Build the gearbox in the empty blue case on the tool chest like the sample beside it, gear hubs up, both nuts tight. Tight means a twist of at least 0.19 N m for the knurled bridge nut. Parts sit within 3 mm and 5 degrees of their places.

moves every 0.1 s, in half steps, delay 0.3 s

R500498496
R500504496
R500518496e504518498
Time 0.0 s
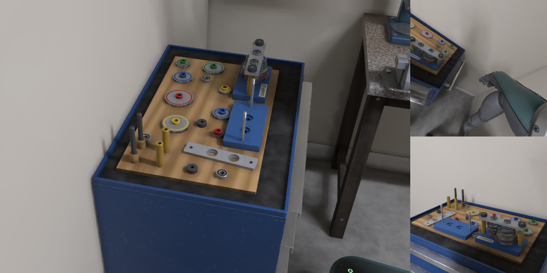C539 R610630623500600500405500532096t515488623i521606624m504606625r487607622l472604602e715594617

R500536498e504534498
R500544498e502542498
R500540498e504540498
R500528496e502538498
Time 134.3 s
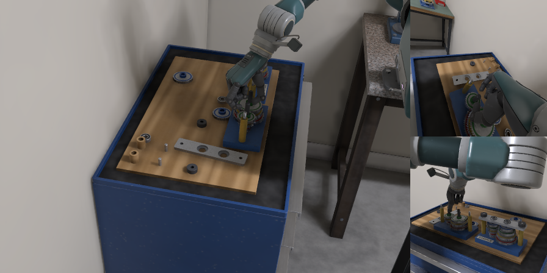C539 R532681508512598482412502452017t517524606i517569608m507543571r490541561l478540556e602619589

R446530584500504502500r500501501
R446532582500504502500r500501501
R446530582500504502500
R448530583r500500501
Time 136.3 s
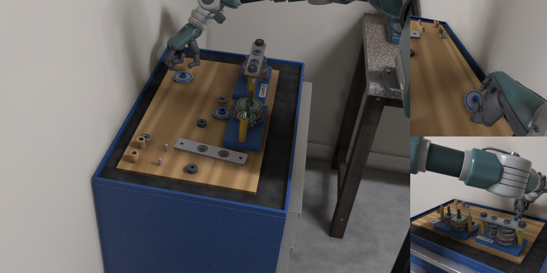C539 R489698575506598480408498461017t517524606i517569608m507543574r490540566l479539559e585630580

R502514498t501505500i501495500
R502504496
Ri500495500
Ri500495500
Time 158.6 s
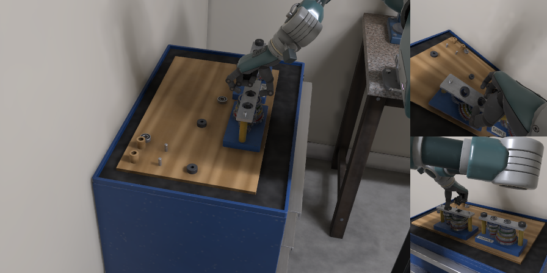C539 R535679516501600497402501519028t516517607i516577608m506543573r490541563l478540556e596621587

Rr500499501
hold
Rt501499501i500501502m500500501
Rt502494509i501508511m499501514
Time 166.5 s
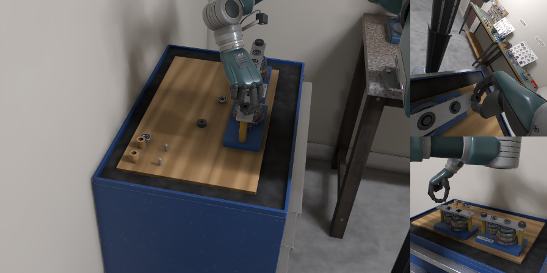C539 R531673496500600499550499413019t515530624i524563625m507564625r490543556l478542551e571616573

hold
hold
R502498498
R502498498500506502500
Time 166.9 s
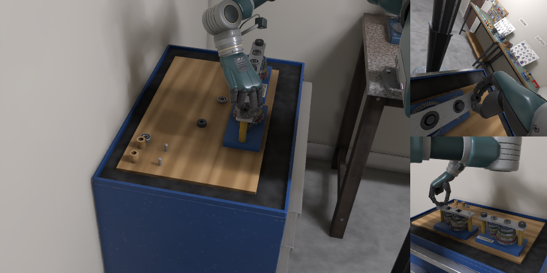C539 R531676496500600499550499413019t515530624i524563625m507564625r490543556l478542551e571618573

R502500498500542502500e530492526
R502500498502582500500
R502500498500600500500
R502500498500600500500e558478538
R500500498500592502500
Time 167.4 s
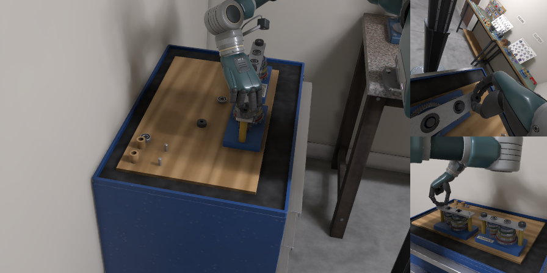C539 R531676496500600499540499408019t515530624i524563625m507564625r490543556l478542551e574617575

R500500496500582502500
R502500496500576502500e527500514
R500500496500576500500
R500500496500578500500
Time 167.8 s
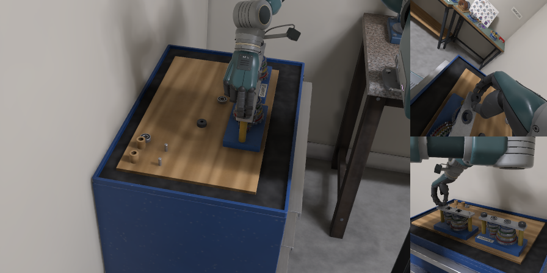C539 R531676496500600500472500404019t515530624i524564625m507564625r490543556l478542551e585613583

R500500496500582500500
R500498496500590500500
R498498498500600500500t501512497m499493497
R498498498502606502500
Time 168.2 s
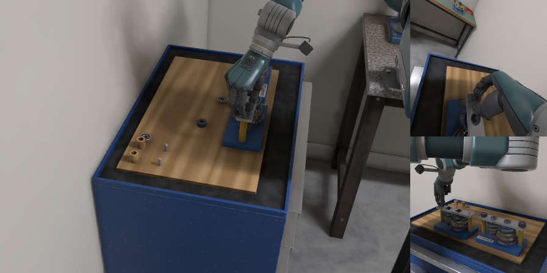C539 R531676496500600499431500427019t515530624i524563625m507564625r490543556l478542551e588615584

R498498498502610502500e416536434
R498498498502610500500
R500496498502606500500e417518420
R500496498502572500500e444500444
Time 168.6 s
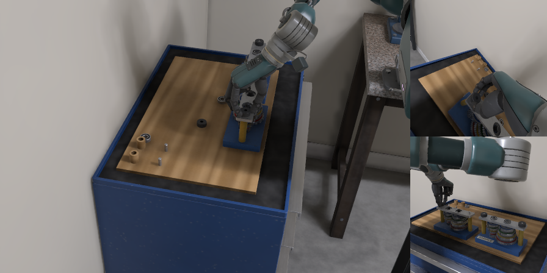C539 R531676496500600499400500494019t515530624i524563625m506563625r490543556l478542551e579623578

hold
R502496500502506500500
Rt504514497m501495498
hold
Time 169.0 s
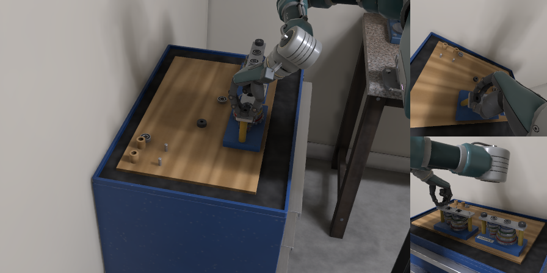C539 R531676496500600498419501559019t513529624i524562625m506563625r490543556l478542551e564627564

R500498498t502511497i499496499m500496498
R502500496502490502500t500504499i500499500m499498500e500480504
R504500494504476504500t499500500i500501500m499500500e501460512
R504500496504442502500t500499500i500501500m500501500
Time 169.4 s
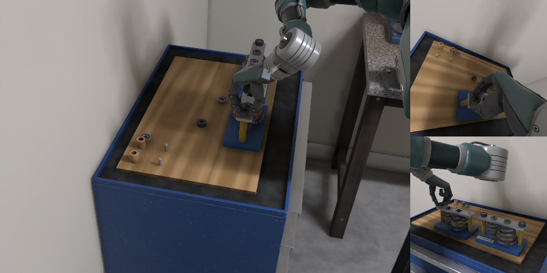C539 R531676496499600499421500561019t515529625i524562625m506563625r490543556l478542551e563627563

R502502498502410500500t500498500i500501500m500502500
R504500500500392500500t500497500i500502500m500502500
R506500500500388500500i500503500m500503500
R504500498500394500500m500502500
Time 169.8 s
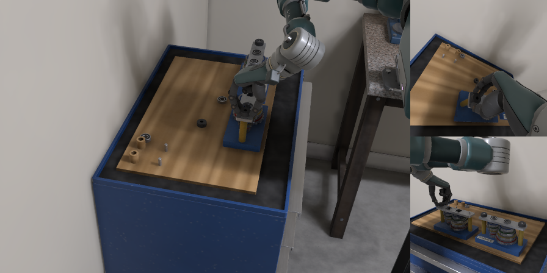C539 R531676496498600500414498551021t515528625i524564625m505564625r490543556l478542551e565621567

R502500496498402498500
R500500498498412498500e540456525
R498498498498424500500
R500498498498432500500r500499501l500499501
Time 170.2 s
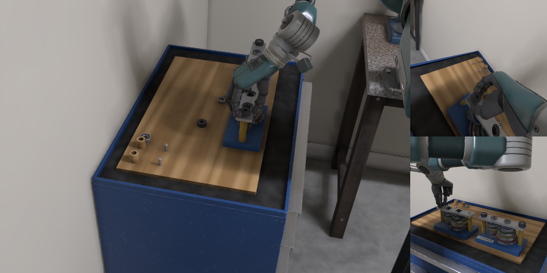C539 R531677497498600500402498478027t515525625i524567625m506567625r490543556l478542551e583614581

R500498500498436500500i500501500r500499502
R500498500498436500500m501501500r500498506l501498505
R500500498500434500500r500499504l501499504e483502491
R502500496500432500500r500497504
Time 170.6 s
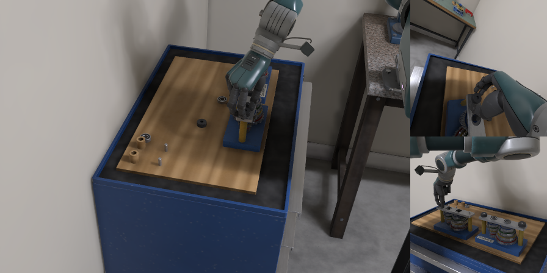C539 R531677496499600498436498423027t515525625i524567625m506567625r490543556l478541551e587606584

R502498496500422500500r500499505l500500504
R502498496498406500500e450530468
R502498496498392498500l500499504
R500498494500388498500l500500502e418514436
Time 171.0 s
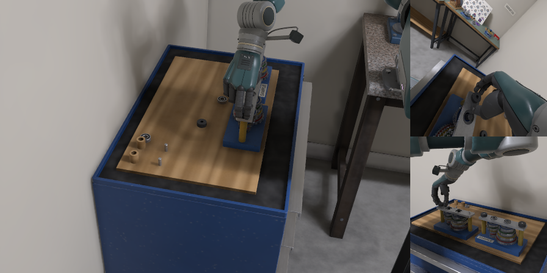C539 R531676497500600497478497403028t514525625i524568625m506568625r490541561l479540555e583606582

R500498494500386500500r500500501
R500496496500386500500e427502427
R502496498502386500500
R502500498502386500500e437494419
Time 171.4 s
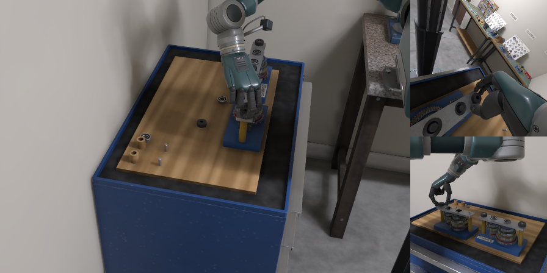C539 R531676496502600497548496412028t514525625i524568625m507568625r490540565l478539559e571611573

R502502498502388500500
R500500498502388500500e453476429
R500500498504404500500t501507499i499495500m500495500
R500496498504436502500e481468463
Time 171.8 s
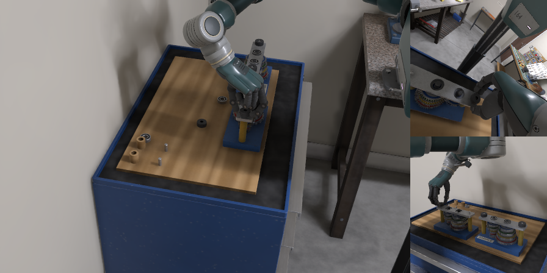C539 R531676496503600497597496474028t514525625i524568625m507568625r490540566l478539560e556611558

Rt500506500i500495500m500495500
R502500500502506500500t500501500i500499500m500499500
R502502500500542500500t500505499i500497499m500498499r500500499l501500499
R500502500500580502500t501511497i499496499m500496498r500500497l501500497
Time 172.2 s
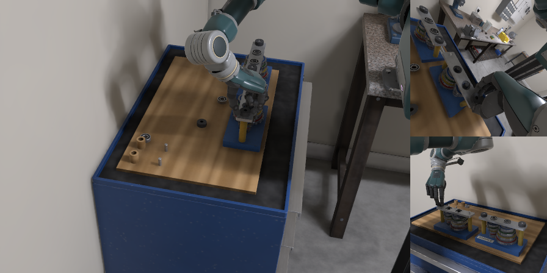C539 R531676496503600500592497538022t515529624i524565626m507566625r490540566l478539560e550606547

R502502500500606502500t502513496i499494498m499494497
R504502500500614500500r500500497e543502569
R504500498500616500500t503513496i499493498m499492497r500500497l501500498
R504502498500616500500m500493498l501500498e563496579
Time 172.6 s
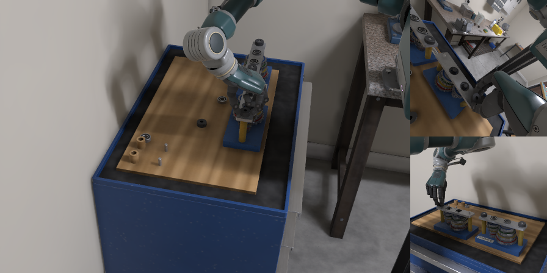C539 R531676496503600500599497513020t514529624i524564625m507565625r490540565l479539559e552607550

R504502498500616502500r500500497l501500498
R504502498500616502500r500500497l500500498
R504502498500612502500
R504502498500606502500r500501497l500500498e573470553
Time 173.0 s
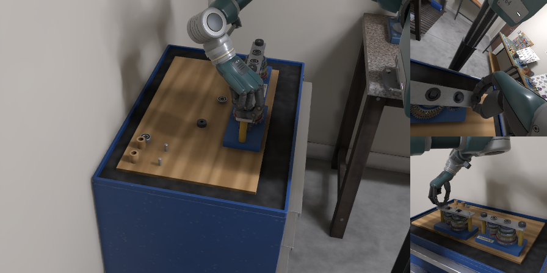C539 R531676496503600498577497436019t514530624i524563625m506564625r490540561l479539556e562608565

R502504498500598502500
R502502498500578502500e537450519
R502502498500560502500r499501499l500501499
R502502498500552502500
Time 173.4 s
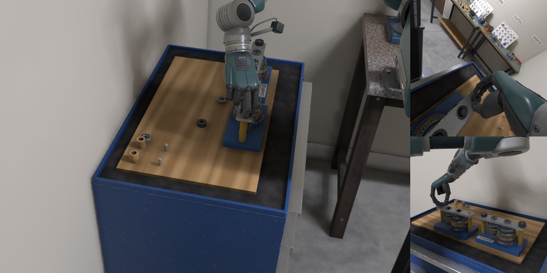C539 R531676496501600497508497400018t514531624i524563625m506565625r491540559l479540553e578605578

R502502498500550500500e508468501
R504502496500550500500t502512497r500502499l500501499e510498505
R504502496502552500500e515534513
R502502496502554500500
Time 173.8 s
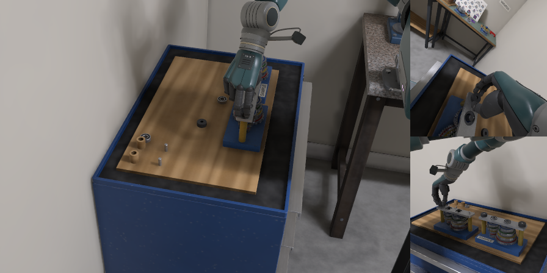C539 R531676496499600497461497408018t515531624i524564625m506564625r490541557l479540552e583595581

R502502496500556500500
R502502496500564502500
R502502496502582502500e475544490
R502502496502596500500
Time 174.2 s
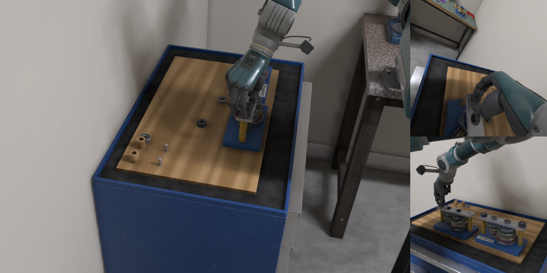C539 R531676496499600497434497425019t515530624i524564625m506564625r490543556l478541551e585599582

R500502496502608500500e421540448
R500502496500614502500
R500502496502616502500e402538409
R500502496502606500500e414524408
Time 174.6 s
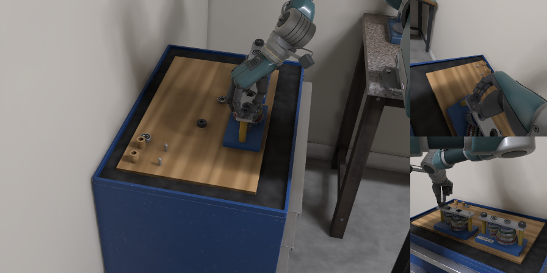C539 R531676496498600499403497475019t515530624i524563625m506564625r490543556l478541551e580607580

R502500496504566500500
hold
hold
Ri499495499
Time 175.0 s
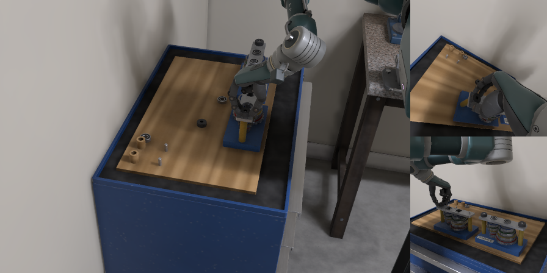C539 R531677496497600500414498552019t515529624i524562625m506563625r490543556l478541551e562615564

R502502498500490498500t501506498i499497499m500498499
R502502498500472498500t499500500i500499500m500501500
R502502498500438498500t499499500i500501500e543472549
R504502498500408498500t499498500i500502500m500502500
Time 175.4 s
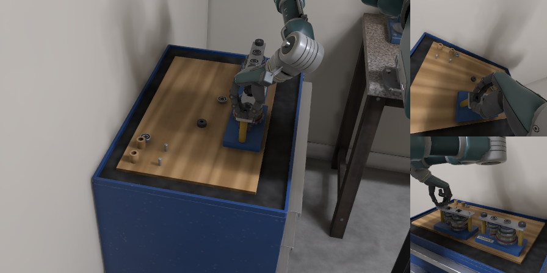C539 R531677496497600501420497561019t515529624i524563625m506564625r490543556l478541551e559615561

R504500500500390500500t499498500i500503500m500502500e594462587
R504498500500386500500t499498500i500503500m500503500
R504498498500392500500t500498500
R504500496498400500500e562454536
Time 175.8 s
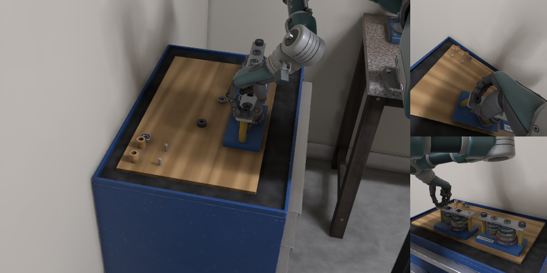C539 R531677496498600500403498525022t515527625i524564625m506565625r490543556l478541551e567611570

R502498496498416500500
R500496498498438500500e514444503
R500498498498452500500
R502498498498456500500i500501500r500499502l501498503e489442481
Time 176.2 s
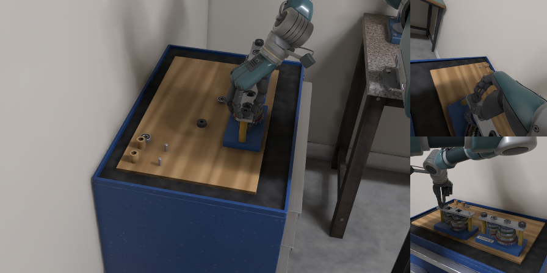C539 R532677496498600499413498451028t514525624i524567625m506568625r490543556l478541551e583603582

R500498498500458500500t501500500r500498506l501498505e487452483
R498498498500456502500r500498504e492490493
R500500498500452500500
R504502498500450500500r500500502l500500502
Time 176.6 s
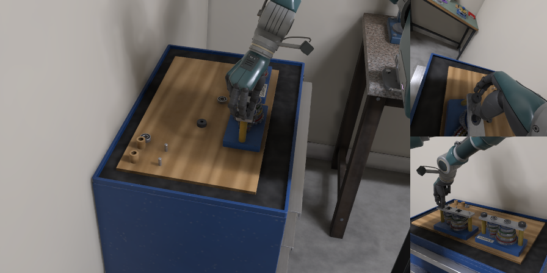C539 R531677496499600498435497424028t514525624i524567625m506568625r490543556l478541551e583592580

R504500496500448500500
R502500496500444500500r500500502l500500502
R500498496500424498500r500500502l500500502
R502498496500402498500r500500502e444542464
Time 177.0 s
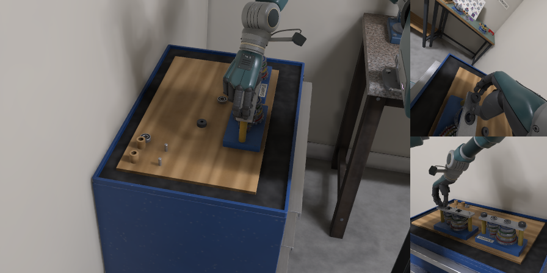C539 R531677497499600497467497406028t515525624i524568625m506568625r490541561l479539556e582594580

R500498494498388500500r500500502l500500502
R500498496500386500500r500500502e422518434
R500498496500386500500
R502498496502386500500r500499501e427502419
